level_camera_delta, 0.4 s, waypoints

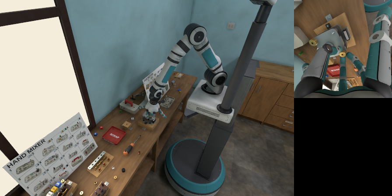R 41 837 880, -11 99 8, -32 4 -95, 17, tips 0 -17 147, 107 -35 134, 10 14 147, -9 13 147, -109 -36 133. Base. Camera 958, 1 60 80, 100 -2 0

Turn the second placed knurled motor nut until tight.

R499500500500522500483t500506498i505498495m496495498r504495498l497500497 B500500500
